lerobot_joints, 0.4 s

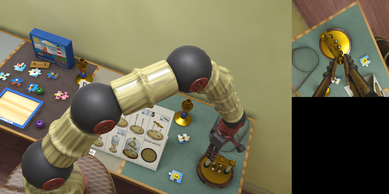R joints 58 37 29 81 0 32 -109, 361 -524 141, 0 0 -100, -78 62 0, 20. Torso joints 388. Base. Camera -265 -241 1245, 61 3 -79, 15 -98 9
{"j1.pos": 57.7, "j2.pos": 37.4, "j3.pos": 29.0, "j4.pos": 81.3, "j5.pos": -0.2, "j6.pos": 32.0, "j7.pos": -109.2, "grip.pos": 15, "t1.pos": 387.9, "forward.pos": 0.0, "left.pos": 0.0, "turn_left.pos": 0.0}

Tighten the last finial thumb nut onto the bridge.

{"j1.pos": 57.7, "j2.pos": 37.1, "j3.pos": 29.4, "j4.pos": 81.2, "j5.pos": -0.4, "j6.pos": 31.8, "j7.pos": -60.7, "grip.pos": 13, "t1.pos": 387.9, "forward.pos": 0.0, "left.pos": 0.0, "turn_left.pos": 0.0}
